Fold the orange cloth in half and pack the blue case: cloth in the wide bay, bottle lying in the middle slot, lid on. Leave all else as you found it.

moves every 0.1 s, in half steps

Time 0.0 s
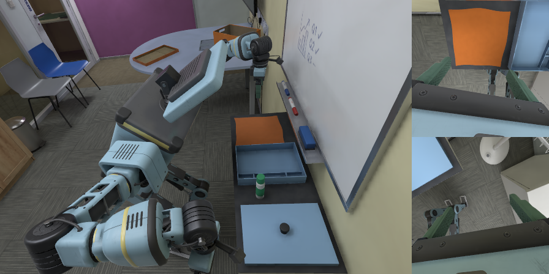C541 R483667310500600499473499404110e407616305 L548652498501600500474500403110e509622560

hold
B499502501
B495507502
B490514504
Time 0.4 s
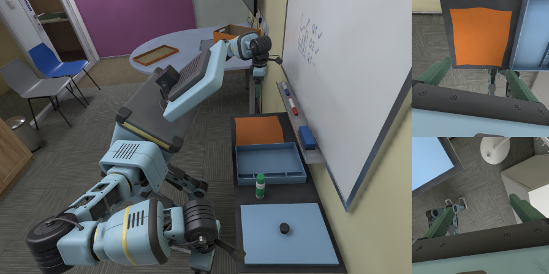C541 R483668312500600500474500404110e407616306 L547652500501600501474501403110e508622562

B486521506
B483527508
B480531509
B478533509
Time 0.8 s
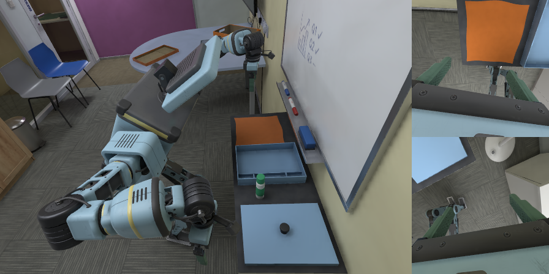C541 R482667325500600499476499403110e406616318 L542652515501600500476501403110e501622576

B477534509
B478533509
B480530509
B483526508
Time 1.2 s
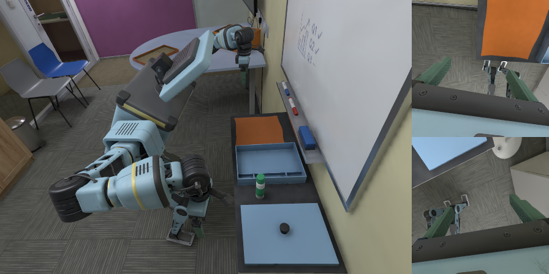C541 R480667345500600499479499402110e404616334 L534652536501600500479500402110e492622594

B487520506
B491513504
B496506502
hold
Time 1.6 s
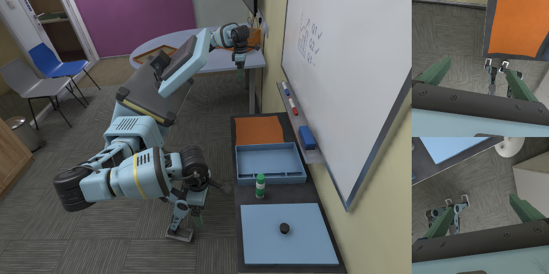C541 R479667351500600499480499402110e403616341 L531652543501600500480500402110e488622602

hold
hold
hold
R492508522511500499500 L510518488498500496495
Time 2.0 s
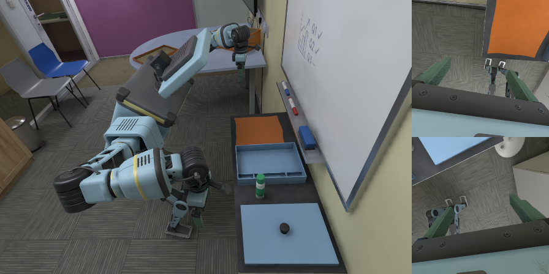C541 R479667351500600500480500402110e403616341 L531652542501600500480500402109e488622602

R486518545525502498495 L524536471499498492485
R482524558535504498500 L536556454499496489500
R482524566537504500495 L543568445497496485489
R484524572537502500500 L549576442497496482500
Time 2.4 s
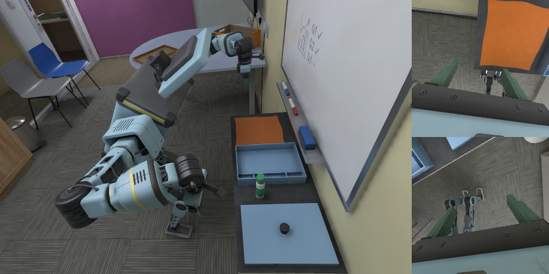C541 R476672362501598522478521405100e400628337 L538663534509600499483501402084e493625599

R489522579537502497495 L551576439497496482490e535508467
R495520587537504497500 L551576439497496482500
R501518595535504498493 L551574439497496482490
R512514604531504497500 L551576439497496482500
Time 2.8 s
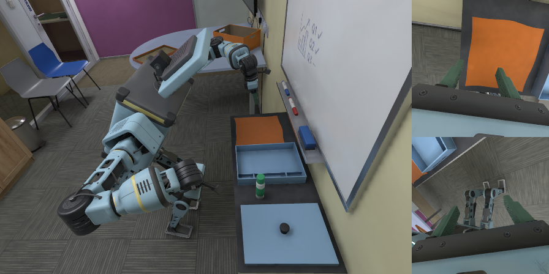C541 R474677381504589546476546414088e398636336 L549679521522598498485501401064e501627591

R519510605525504498494 L550574440496496483490
R521508593515502497500e569634490 L544566448496496483500
R523506579508500496500e580628501 L540558455497496485500
R525502576504500495494e591600513 L539554457497496487490
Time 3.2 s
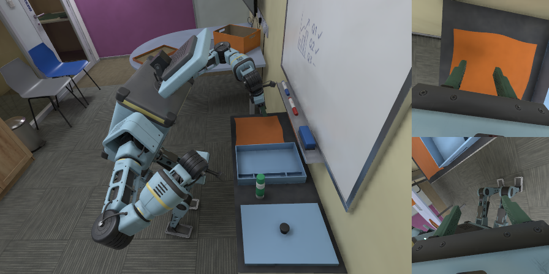C541 R479678401507582557476557421082e412660334 L559694510533594497488501401054e509633581

R529502584500500497500 L541560454497496485500e528520451
R534502594495500496494 L542562449497496485496
R534504599490498494500 L535552459497498487500
R534504599487498494494 L524536471498500490500
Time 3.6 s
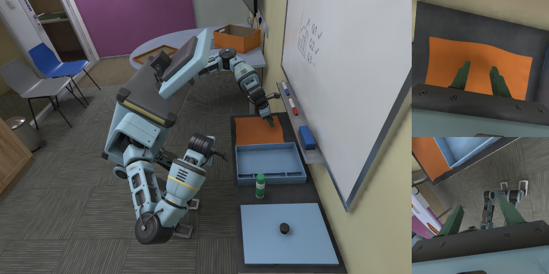C541 R487679423509584553479553418064e438674342 L568707499542591496491500400040e515638571

R534504599484498494500 L512516486
R533506598481498495494
R530506598480498493500
R530508598478496492493e610472592
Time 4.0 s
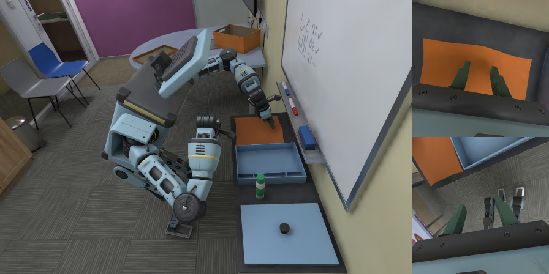C541 R494681445512591540483541411052e466675358 L568708498544590496491500400040e516639569

R530510598475496492500e600446592 L500500500
R528512597475496492493e588438592
R528514597476496491500e575432597
R528516597475496489496e566434605
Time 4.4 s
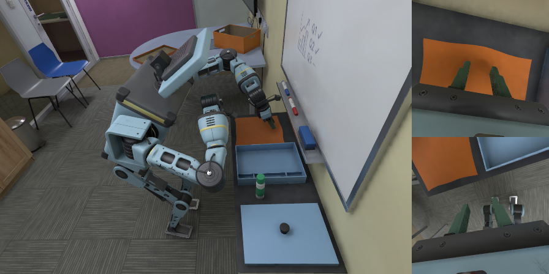C541 R500683465518596522487524404040e486662379 L569708498544590496491500400040e516639569

R528520597475496489500e554442613
R530524598476496488500e541438616
R534528594479498485500e529448615
R536534590480498483500e518472612
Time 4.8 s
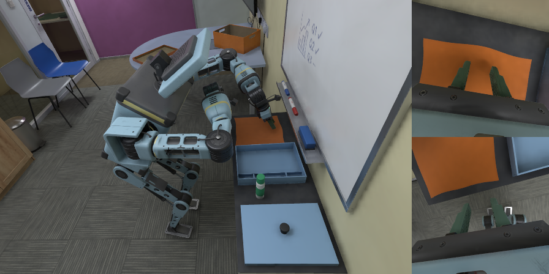C541 R507689486527596504491507401040e495649404 L568708498544590496491500400040e516639569

R543542586483498483500e509492604
R551550576487500481500
R553562558493500481500
R552568538499500483500
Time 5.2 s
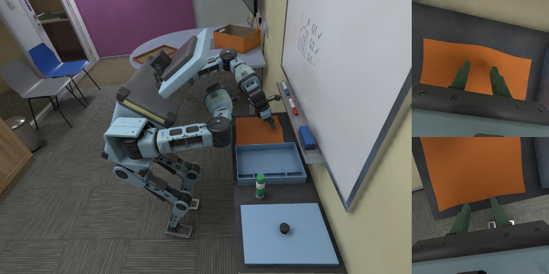C541 R517701500541591495491499400040e496649425 L568708498544590496491500400040e516639569

R541560519
R526544506503500497500
R513524500e498524496
hold
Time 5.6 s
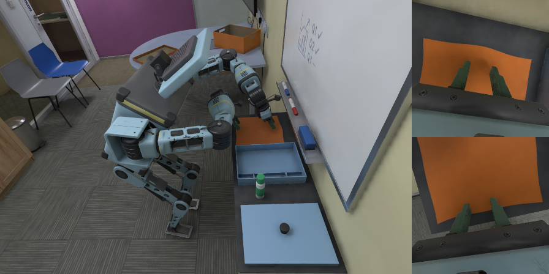C541 R522708502543590496491499400040e495655427 L568708498544590496491500400040e516639569

hold
hold
R500506500 L503504500
R505520497 L507520498
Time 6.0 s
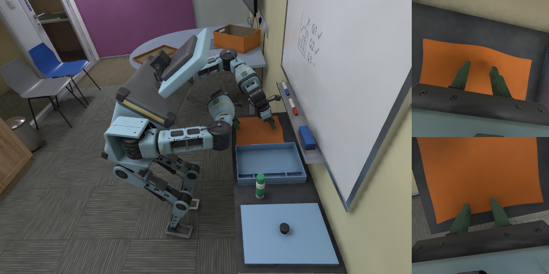C541 R522709502543590496491500400040e495656427 L569709498544590496491500400040e516639569

R512534492 L510536498
R514534493 L510538498
R509524495 L508528499500498500500
R504514498 L506516500
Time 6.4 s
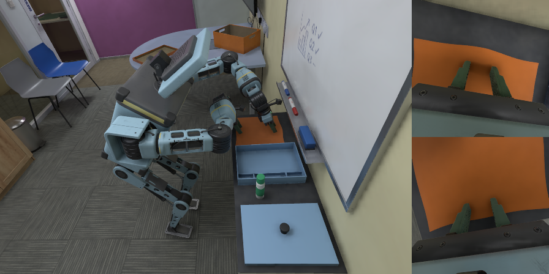C541 R525714500544590496491500400040e495659426 L570714497544590496491500400040e517642567

R504510498
R504510498500500500500 L502512501
R503508500500500500492 L502510501500500500492
hold
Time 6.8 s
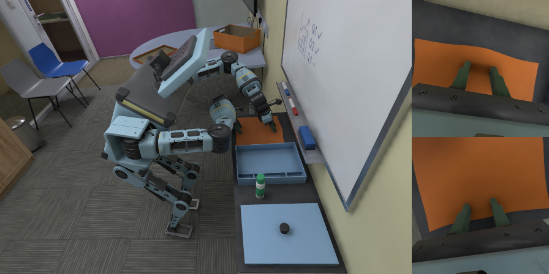C541 R525714500544590496491500400039e495659426 L570714497544590497491500400038e517642567

R501508498
R500506500502500501492 L500508500499500502492
hold
R502506501502500501492 L500508500499500502492
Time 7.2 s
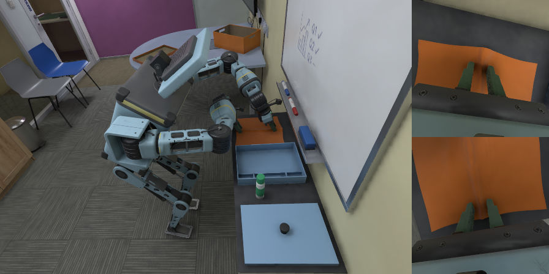C541 R525714500544590495491499400019e495659426 L571714497544590496492500400020e517642567

hold
R502506501502500501492 L500508500499500502492
hold
R502508501500498500496 L498508499500502500495
